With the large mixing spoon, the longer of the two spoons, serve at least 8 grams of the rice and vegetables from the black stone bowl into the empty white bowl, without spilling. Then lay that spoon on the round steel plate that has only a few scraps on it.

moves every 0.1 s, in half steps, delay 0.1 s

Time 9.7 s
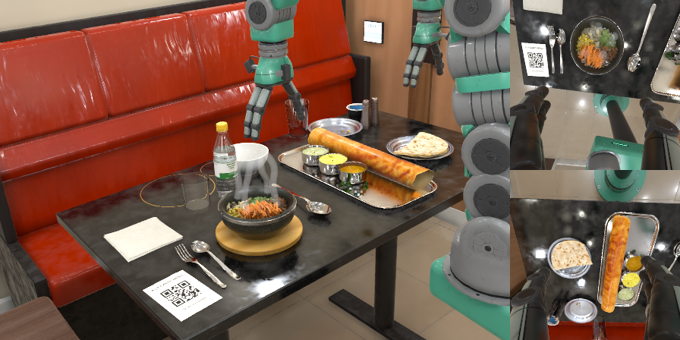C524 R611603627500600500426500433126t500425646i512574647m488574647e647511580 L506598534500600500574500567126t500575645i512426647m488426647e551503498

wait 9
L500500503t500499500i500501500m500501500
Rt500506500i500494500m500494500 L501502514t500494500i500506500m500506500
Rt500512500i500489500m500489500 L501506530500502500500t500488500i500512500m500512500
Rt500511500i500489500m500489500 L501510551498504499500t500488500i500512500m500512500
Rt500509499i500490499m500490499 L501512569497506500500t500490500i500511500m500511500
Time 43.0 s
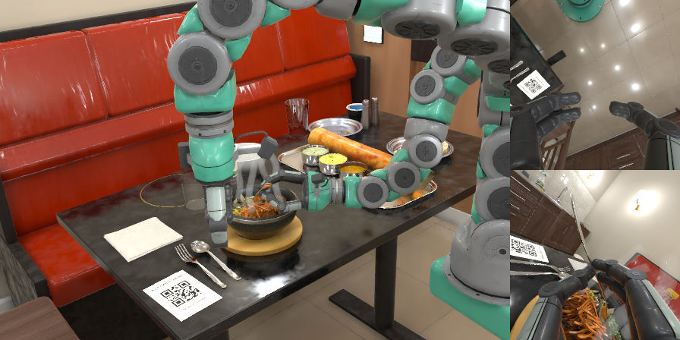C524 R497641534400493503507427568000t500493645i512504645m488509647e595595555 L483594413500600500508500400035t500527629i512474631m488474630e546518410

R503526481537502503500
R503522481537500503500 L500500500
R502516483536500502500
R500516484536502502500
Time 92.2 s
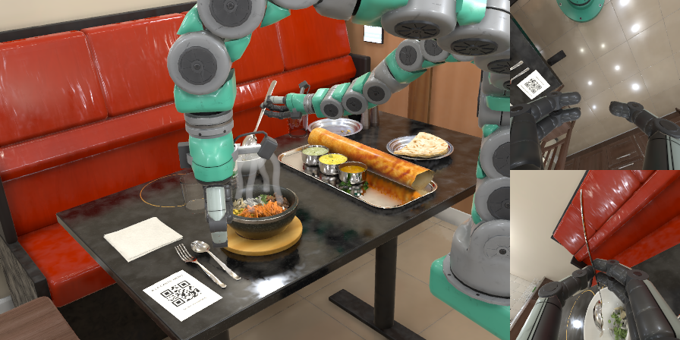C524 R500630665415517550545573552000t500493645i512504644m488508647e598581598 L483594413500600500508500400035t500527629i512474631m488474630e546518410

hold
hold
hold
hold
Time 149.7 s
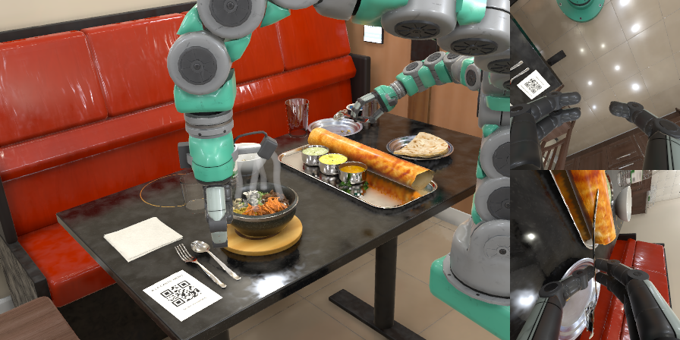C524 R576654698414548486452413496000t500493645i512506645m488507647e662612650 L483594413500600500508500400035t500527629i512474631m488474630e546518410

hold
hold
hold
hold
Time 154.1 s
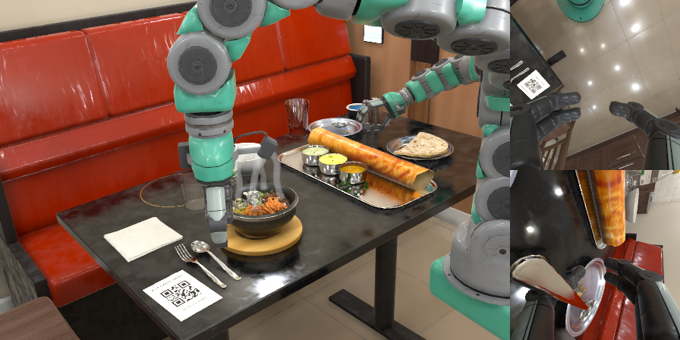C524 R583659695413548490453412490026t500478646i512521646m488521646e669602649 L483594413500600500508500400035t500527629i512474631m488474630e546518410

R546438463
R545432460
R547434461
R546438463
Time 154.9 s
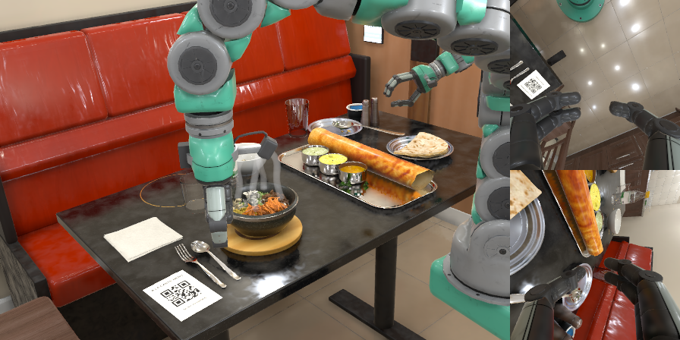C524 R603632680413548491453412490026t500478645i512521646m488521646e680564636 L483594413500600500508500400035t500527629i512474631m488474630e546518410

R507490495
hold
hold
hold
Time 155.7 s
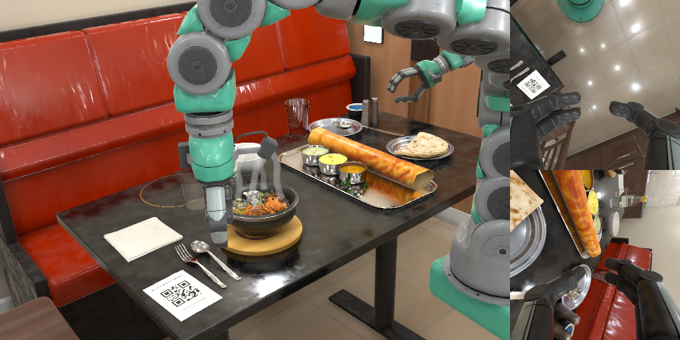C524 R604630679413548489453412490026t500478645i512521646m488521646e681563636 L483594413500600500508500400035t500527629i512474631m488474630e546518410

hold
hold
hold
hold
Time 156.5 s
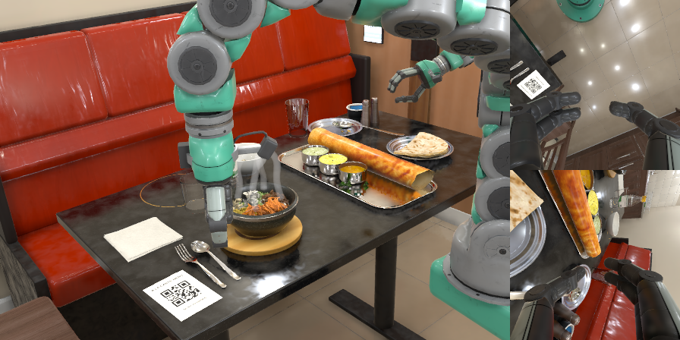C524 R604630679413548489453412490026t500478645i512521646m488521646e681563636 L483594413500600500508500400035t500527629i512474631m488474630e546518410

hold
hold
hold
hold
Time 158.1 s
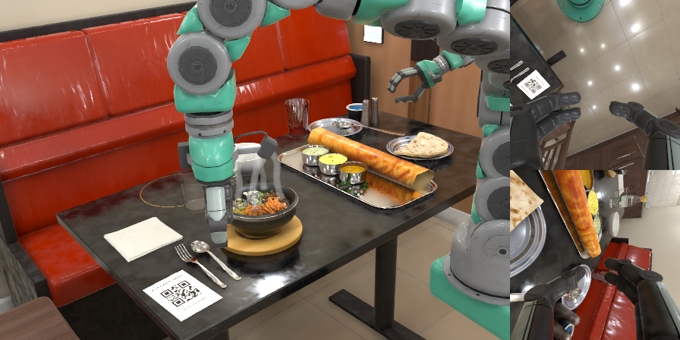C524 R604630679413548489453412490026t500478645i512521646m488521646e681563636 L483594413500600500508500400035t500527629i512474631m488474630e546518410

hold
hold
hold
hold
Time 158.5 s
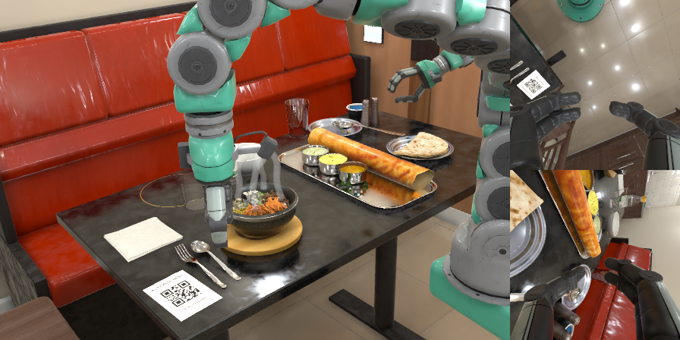C524 R604630679413548489453412490026t500478645i512521646m488521646e681563636 L483594413500600500508500400035t500527629i512474631m488474630e546518410

hold
hold
hold
hold
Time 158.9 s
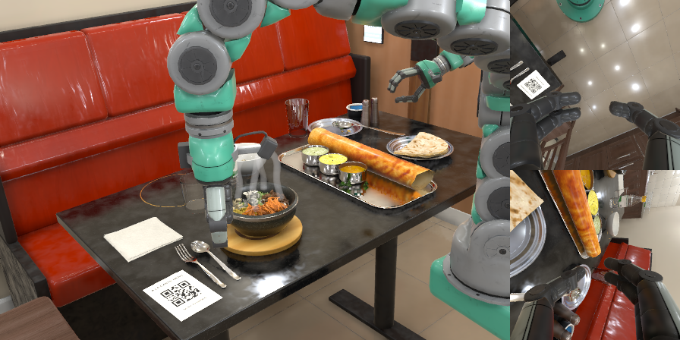C524 R604630679413548489453412490026t500478645i512521646m488521646e681563636 L483593413500600500508500400035t500527629i512474631m488474630e546518410

hold
hold
hold
hold
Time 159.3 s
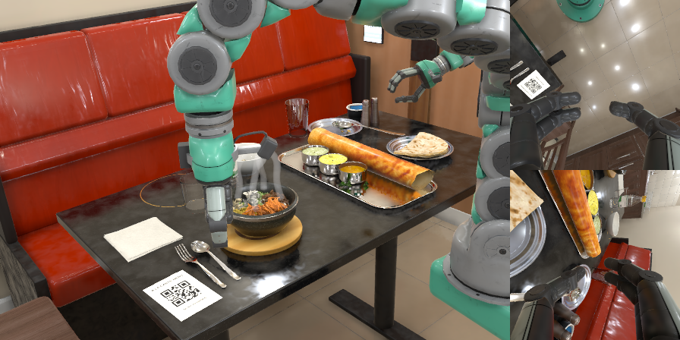C524 R604630679413548489453412490026t500478645i512521646m488521646e681563636 L483594413500600500508500400035t500527629i512474631m488474630e546518410

hold
hold
hold
hold
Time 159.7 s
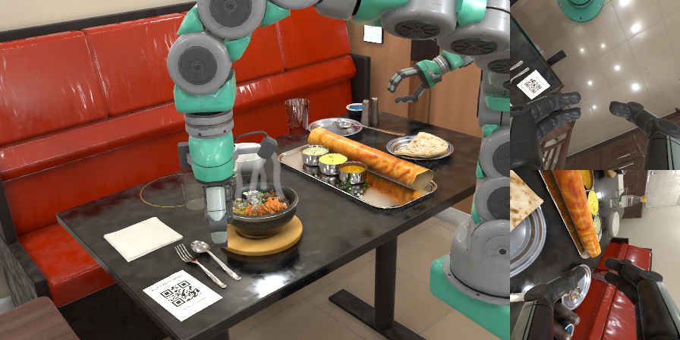C524 R604630679413548489453412490026t500478645i512521646m488521646e681563636 L483594413500600500508500400035t500527629i512474631m488474630e546518410

hold
hold
hold
hold
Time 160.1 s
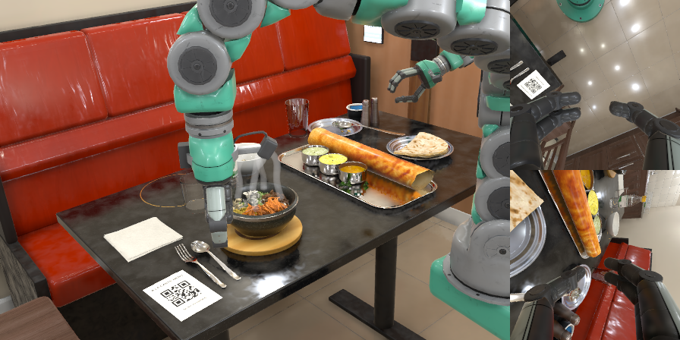C524 R604630679413548489453412490026t500478645i512521646m488521646e681563636 L483593413500600500508500400035t500527629i512474631m488474630e546518410

hold
hold
hold
hold
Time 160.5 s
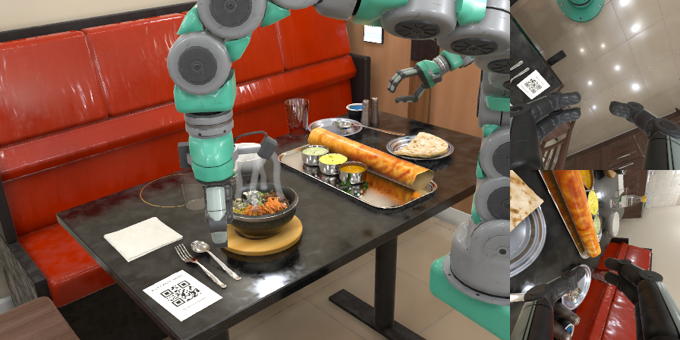C524 R604630679413548489453412490026t500478645i512521646m488521646e681563636 L483594413500600500508500400035t500527629i512474631m488474630e546518410

hold
hold
hold
hold
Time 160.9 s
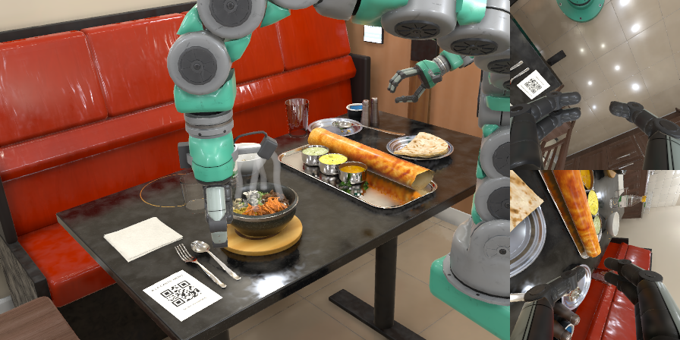C524 R604630679413548489453412490026t500478645i512521646m488521646e681563636 L483594413500600500508500400035t500527629i512474631m488474630e546518410

hold
hold
hold
hold
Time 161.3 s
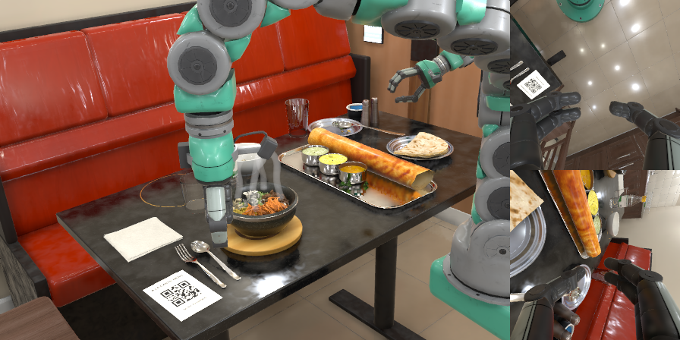C524 R604630679413548489453412490026t500478645i512521646m488521646e681563636 L483594413500600500508500400035t500527629i512474631m488474630e546518410

hold
hold
hold
hold
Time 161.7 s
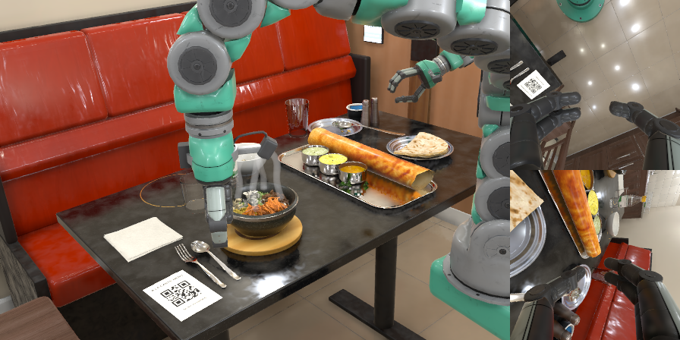C524 R604630679413548489453412490026t500478645i512521646m488521646e681563636 L483594413500600500508500400035t500527629i512474631m488474630e546518410

hold
hold
hold
hold
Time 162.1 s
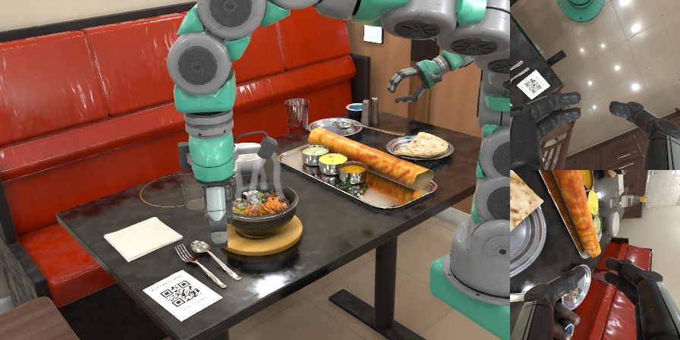C524 R604630679413548489453412490026t500478645i512521646m488521646e681563636 L483594413500600500508500400035t500527629i512474631m488474630e546518410

hold
hold
hold
hold
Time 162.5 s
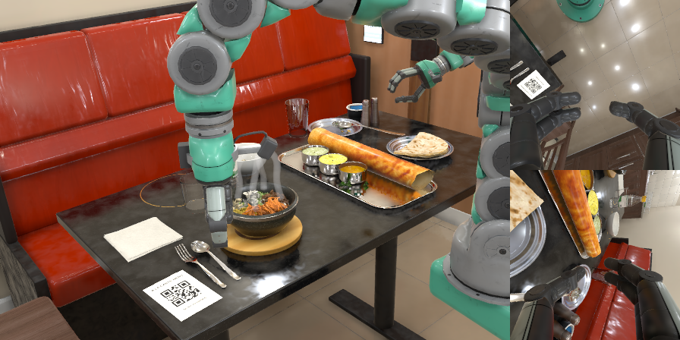C524 R604630679413548489453412490026t500478645i512521646m488521646e681563636 L483594413500600500508500400035t500527629i512474631m488474630e546518410

hold
hold
hold
hold
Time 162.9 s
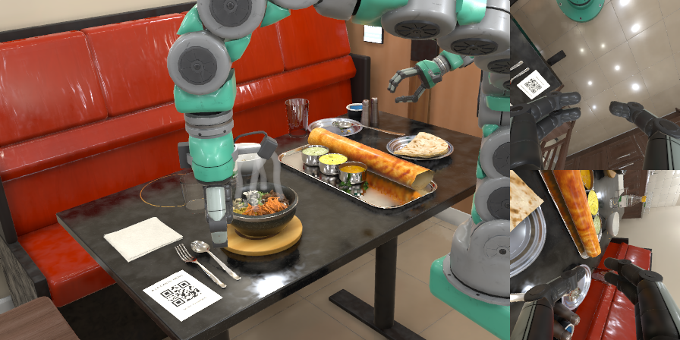C524 R604630679413548489453412490026t500478645i512521646m488521646e681563636 L483594413500600500508500400035t500527629i512474631m488474630e546518410

hold
hold
hold
hold
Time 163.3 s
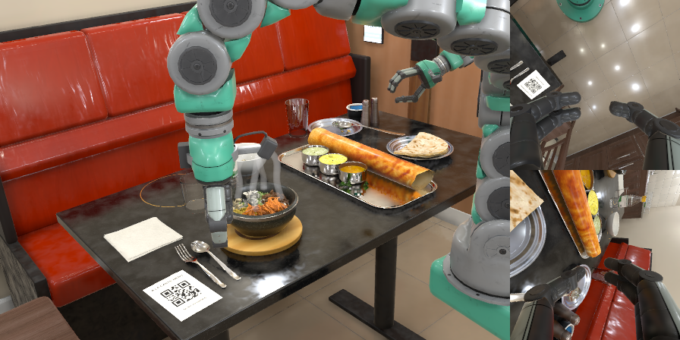C524 R604630679413548489453412490026t500478645i512521646m488521646e681563636 L483594413500600500508500400035t500527629i512474631m488474630e546518410

hold
hold
hold
hold
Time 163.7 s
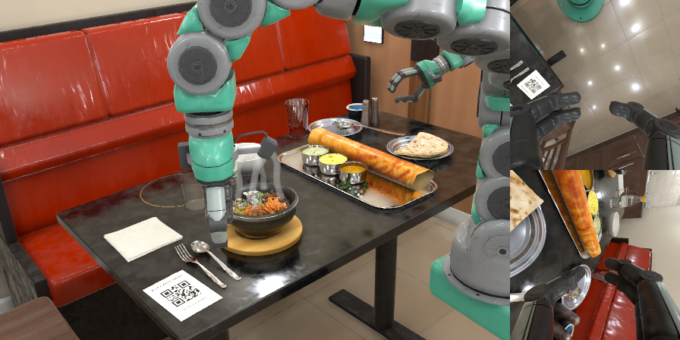C524 R604630679413548489453412490026t500478645i512521646m488521646e681563636 L483594413500600500508500400035t500527629i512474631m488474630e546518410

hold
hold
hold
hold
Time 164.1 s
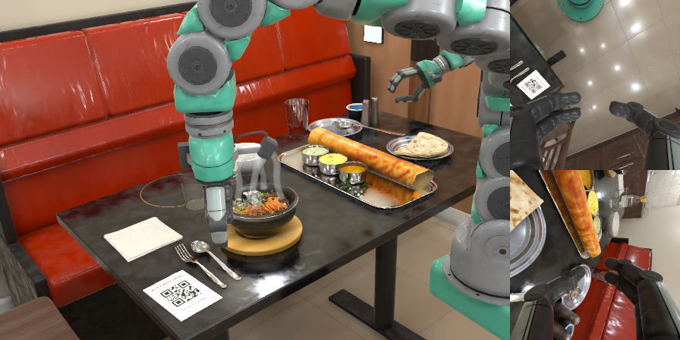C524 R604630679413548489453412490026t500478645i512521646m488521646e681563636 L483594413500600500508500400035t500527629i512474631m488474630e546518410

hold
hold
hold
hold
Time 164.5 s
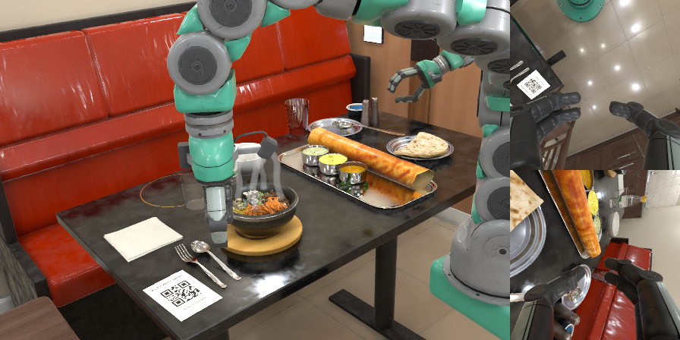C524 R604630679413548489453412490026t500478645i512521646m488521646e681563636 L483594413500600500508500400035t500527629i512474631m488474630e546518410

hold
hold
hold
hold
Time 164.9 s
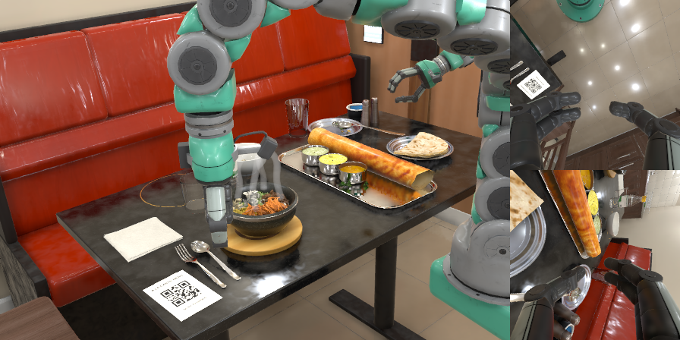C524 R604630679413548489453412490026t500478645i512521646m488521646e681563636 L483594413500600500508500400035t500527629i512474631m488474630e546518410

hold
hold
hold
hold
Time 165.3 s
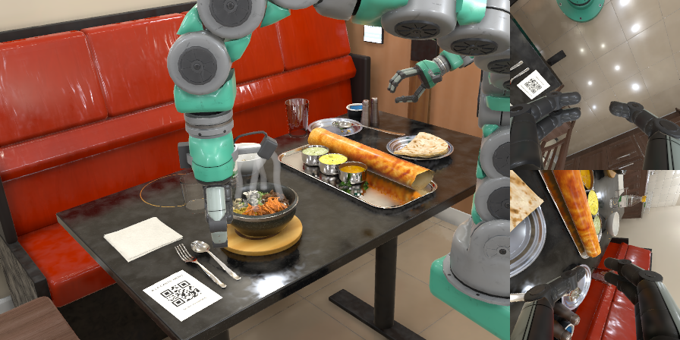C524 R604630679413548489453412490026t500478645i512521646m488521646e681563636 L483594413500600500508500400035t500527629i512474631m488474630e546518410

hold
hold
hold
hold
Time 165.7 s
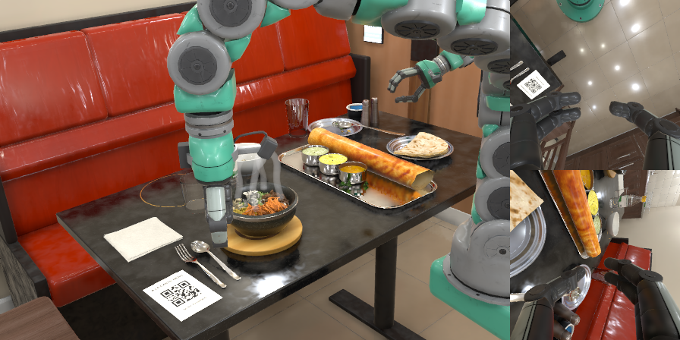C524 R604630679413548489453412490026t500478645i512521646m488521646e681563636 L483593413500600500508500400035t500527629i512474631m488474630e546518410

hold
hold
hold
hold
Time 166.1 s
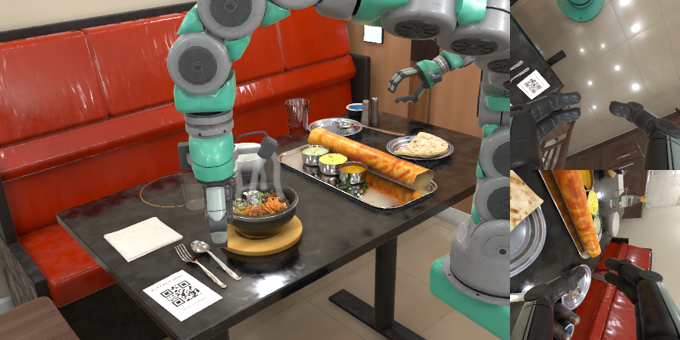C524 R604630679413548489453412490026t500478645i512521646m488521646e681563636 L483594413500600500508500400035t500527629i512474631m488474630e546518410

hold
hold
hold
hold
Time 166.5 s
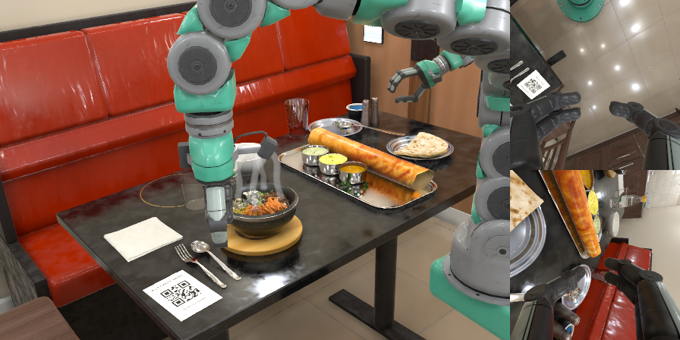C524 R604630679413548489453412490026t500478645i512521646m488521646e681563636 L483593413500600500508500400035t500527629i512474631m488474630e546518410

hold
hold
hold
hold
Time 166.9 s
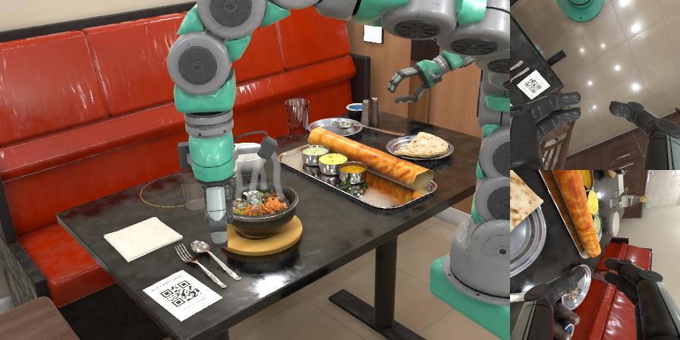C524 R604630679413548489453412490026t500478645i512521646m488521646e681563636 L483594413500600500508500400035t500527629i512474631m488474630e546518410

hold
hold
hold
hold
hold
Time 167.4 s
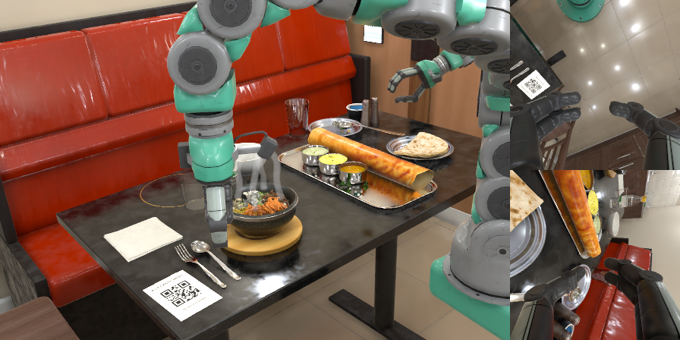C524 R604630679413548489453412490026t500478645i512521646m488521646e681563636 L483594413500600500508500400035t500527629i512474631m488474630e546518410

hold
hold
hold
hold
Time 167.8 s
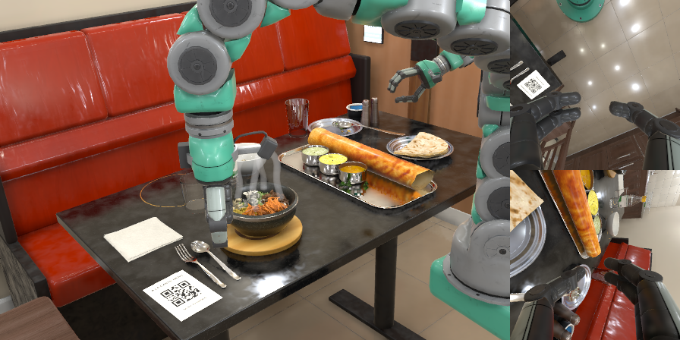C524 R604630679413548489453412490026t500478645i512521646m488521646e681563636 L483594413500600500508500400035t500527629i512474631m488474630e546518410

hold
hold
hold
hold
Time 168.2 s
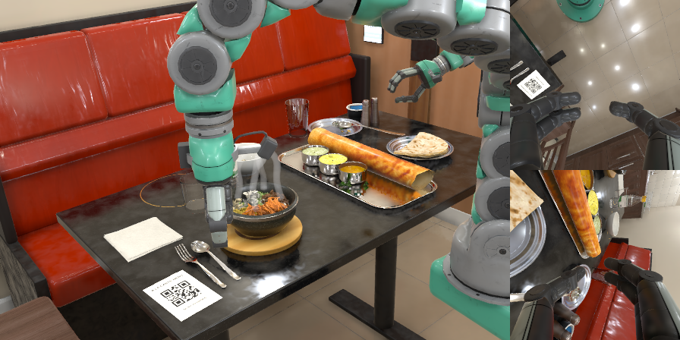C524 R604630679413548489453412490026t500478645i512521646m488521646e681563636 L483594413500600500508500400035t500527629i512474631m488474630e546518410

hold
hold
hold
hold
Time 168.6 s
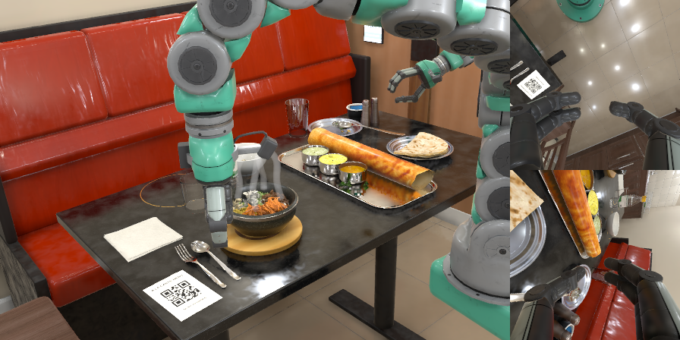C524 R604630679413548489453412490026t500478645i512521646m488521646e681563636 L483594413500600500508500400035t500527629i512474631m488474630e546518410

hold
hold
hold
hold
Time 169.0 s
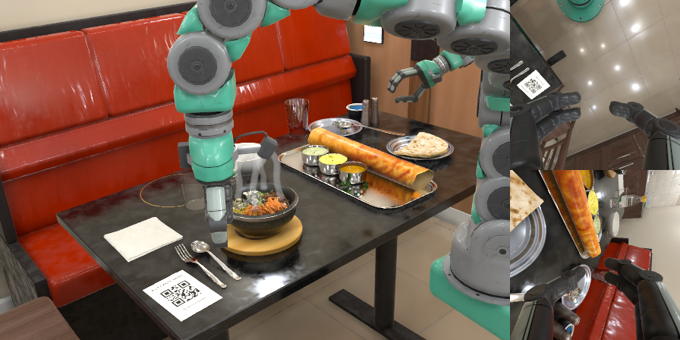C524 R604630679413548489453412490026t500478645i512521646m488521646e681563636 L483593413500600500508500400035t500527629i512474631m488474630e546518410

hold
hold
hold
hold
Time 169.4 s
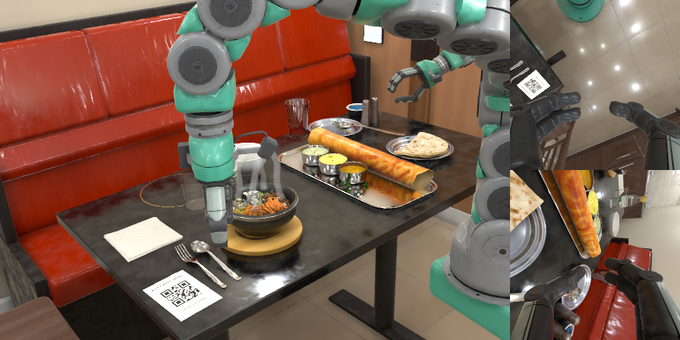C524 R604630679413548489453412490026t500478645i512521646m488521646e681563636 L483594413500600500508500400035t500527629i512474631m488474630e546518410

hold
hold
hold
hold
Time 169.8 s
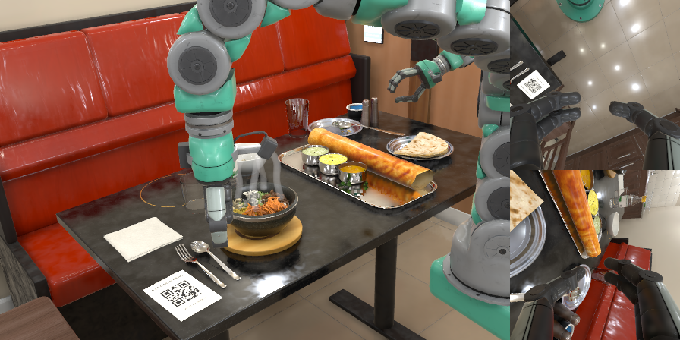C524 R604630679413548489453412490026t500478645i512521646m488521646e681563636 L483594413500600500508500400035t500527629i512474631m488474630e546518410

hold
hold
hold
hold
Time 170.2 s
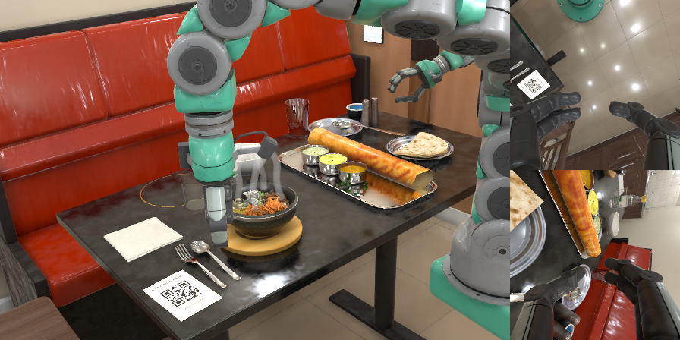C524 R604630679413548489453412490026t500478645i512521646m488521646e681563636 L483594413500600500508500400035t500527629i512474631m488474630e546518410

hold
hold
hold
hold
